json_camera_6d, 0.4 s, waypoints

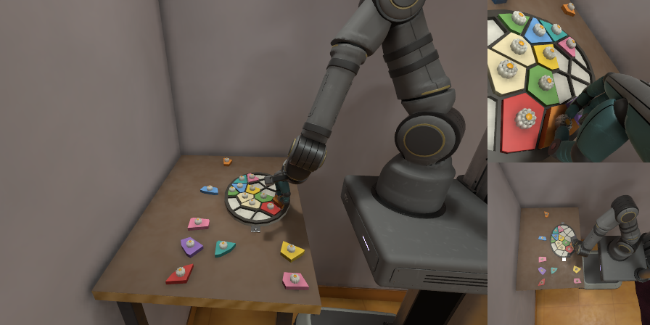R 103 101 693, 1 89 46, -15 -45 88, 6, tips 14 25 91, 15 50 92, 5 37 58. Base. Camera 1289, -1 -88 -47
{"arm": {"position": [0.103, 0.101, 0.693], "rotation": [-0.988, 0.082, -0.132, -0.155, -0.450, 0.880], "gripper": 0.006, "thumb": [0.014, 0.025, 0.091], "index": [0.015, 0.050, 0.092], "middle": [0.005, 0.037, 0.058]}, "base": [0.000, 0.000, 0.000]}

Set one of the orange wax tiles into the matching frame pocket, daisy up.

{"arm": {"position": [0.103, 0.107, 0.696], "rotation": [-0.988, 0.081, -0.133, -0.155, -0.450, 0.880], "gripper": 0.003, "thumb": [0.014, 0.027, 0.090], "index": [0.015, 0.048, 0.091], "middle": [0.005, 0.037, 0.058]}, "base": [0.000, 0.000, 0.000]}
